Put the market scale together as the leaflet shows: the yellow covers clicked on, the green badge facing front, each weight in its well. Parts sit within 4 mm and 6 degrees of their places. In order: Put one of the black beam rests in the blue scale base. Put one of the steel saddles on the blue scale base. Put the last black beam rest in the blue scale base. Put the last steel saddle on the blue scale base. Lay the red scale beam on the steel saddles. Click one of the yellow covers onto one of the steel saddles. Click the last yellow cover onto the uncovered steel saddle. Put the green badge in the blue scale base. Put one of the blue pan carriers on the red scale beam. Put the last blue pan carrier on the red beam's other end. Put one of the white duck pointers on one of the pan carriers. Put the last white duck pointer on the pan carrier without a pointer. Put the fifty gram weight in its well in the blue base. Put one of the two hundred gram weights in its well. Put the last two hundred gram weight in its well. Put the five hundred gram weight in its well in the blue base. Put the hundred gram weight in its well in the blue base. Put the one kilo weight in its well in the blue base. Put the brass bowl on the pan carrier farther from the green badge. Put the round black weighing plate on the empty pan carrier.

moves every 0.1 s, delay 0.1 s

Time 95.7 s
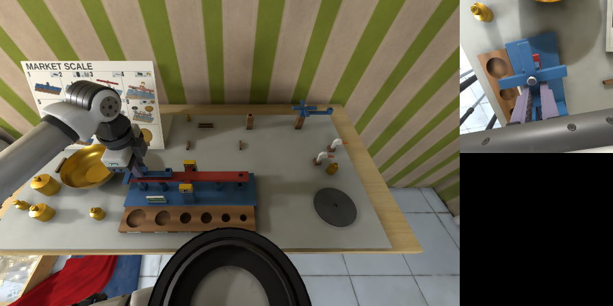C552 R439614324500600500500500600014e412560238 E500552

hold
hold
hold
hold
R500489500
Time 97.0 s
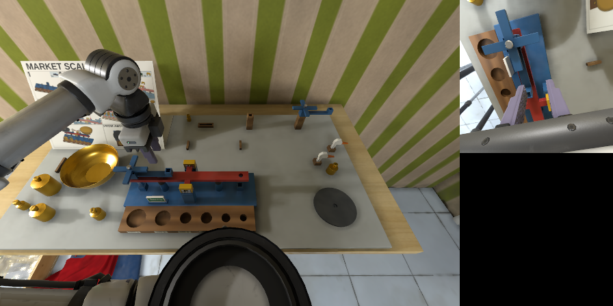C552 R457604333500600500500500600032e414550257 E500552

R562502533e514492565
R562502533e520491565
R562502532e526491564
R561502532e531493562
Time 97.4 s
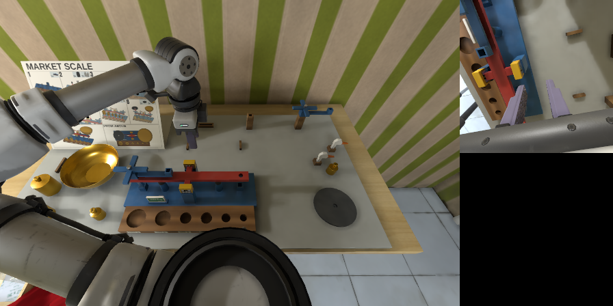C552 R482605347500600499499501600032e421546284 E500552

R561502533501499500500e535495560
R561502533e540497558
R562501533
R561502533
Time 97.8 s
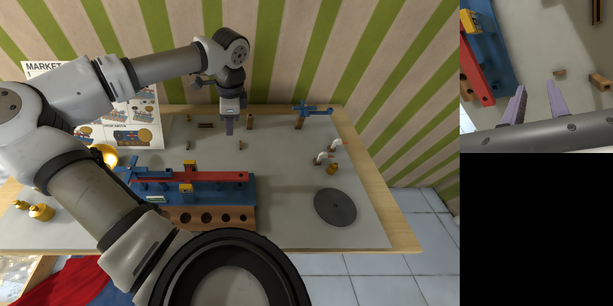C552 R506606359499600499498501600032e437545307 E500552

R561502533
R561502533
R561502533500500500500
R561502533
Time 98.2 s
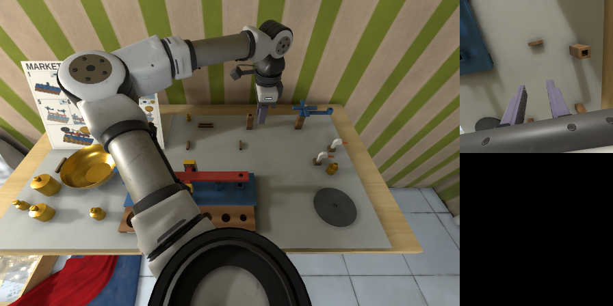C552 R531606372499600499499501600032e459545325 E500552

R561502533e562512531
R561502533
R560503533501500500500
R557502532
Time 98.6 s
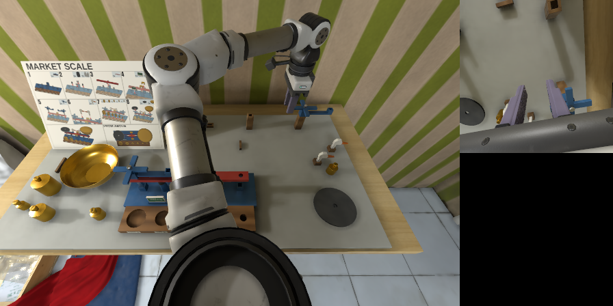C552 R556607385499600498498502600032e485550336 E500552

R552503529
R539505522
R525508515
R511505509
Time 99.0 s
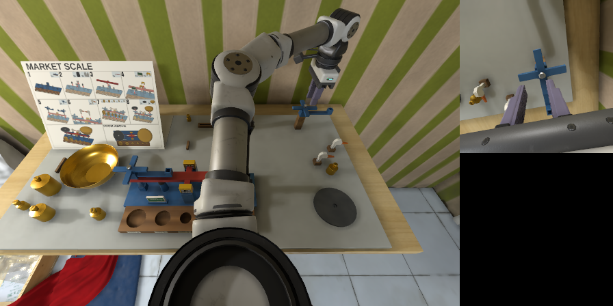C552 R575609395498600499498501600032e507554338 E500552

hold
hold
hold
hold
